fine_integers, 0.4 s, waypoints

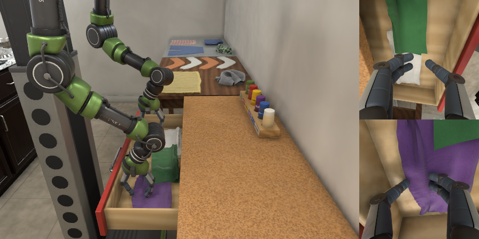R 194 -175 721, 2 0 -100, 100 0 2, 37, tips 0 -28 146, 12 26 147, -12 27 147. L 215 107 827, 9 0 -100, -100 0 -9, 24, tips 0 21 146, 12 -20 147, -12 -20 146. Base. Camera 382 -890 1369, -5 89 -45, 100 4 -2
19392,-17504,72120,22121,22091,191,3724,0,-2785,14577,1151,2644,14677,-1152,2654,14666,21496,10732,82748,-21737,21744,-1008,2412,0,2141,14570,1151,-1970,14664,-1152,-1992,14639,0,0,0

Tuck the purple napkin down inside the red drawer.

19432,-17525,71976,22105,22074,336,2819,0,-2277,14557,1151,2135,14668,-1151,2151,14661,21495,10748,82720,-21714,21730,-1017,2491,0,2161,14554,1151,-1981,14660,-1151,-1983,14659,-7,24,3
